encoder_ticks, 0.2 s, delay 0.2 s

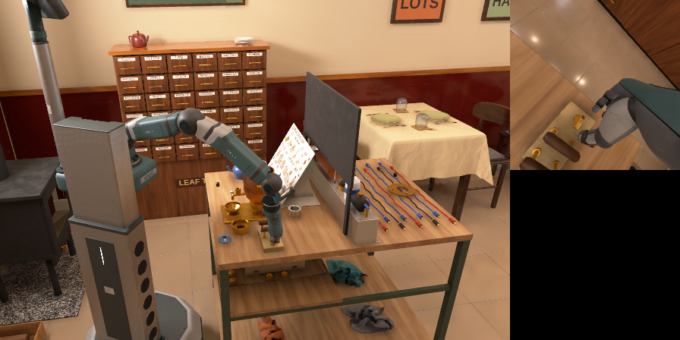R joints 92 66 62 52 59, 73 -625 87, 53 29 -80, -70 -39 -60, 26, tips 15 19 125, 15 75 125, 6 44 74. Torso joints 703. Base. Camera -1167 -1005 974, 85 31 -43, 34 -94 -1
3097,2798,2754,2639,2715,26,15,19,125,15,75,125,6,44,74,703,0,0,2048

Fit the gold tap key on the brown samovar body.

3098,2821,2722,2648,2720,26,15,18,125,16,75,126,6,44,75,703,0,0,2048
